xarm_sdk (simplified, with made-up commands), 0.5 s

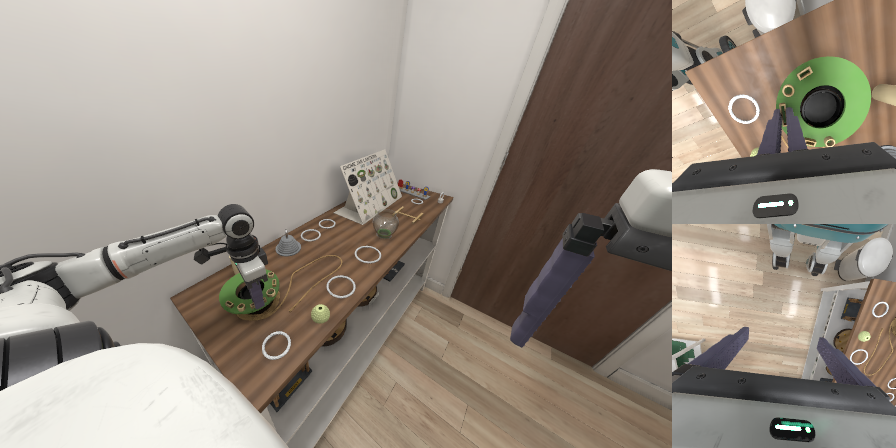R 366 -70 376, 0 0 -100, 0 100 0, 128. L 316 488 81, 0 0 -100, 23 97 0, 10. Base. Head 40 32. Camera 139 58 590, 65 55 -53, 64 -77 0
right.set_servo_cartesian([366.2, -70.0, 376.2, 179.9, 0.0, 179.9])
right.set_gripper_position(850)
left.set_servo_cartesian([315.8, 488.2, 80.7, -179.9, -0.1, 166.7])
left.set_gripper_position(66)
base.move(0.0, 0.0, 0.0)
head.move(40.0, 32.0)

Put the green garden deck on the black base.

right.set_servo_cartesian([366.2, -70.1, 376.3, 179.9, 0.0, 179.9])
left.set_servo_cartesian([326.2, 490.0, 72.8, -180.2, 0.2, 166.3])
left.set_gripper_position(0)
head.move(39.9, 32.1)
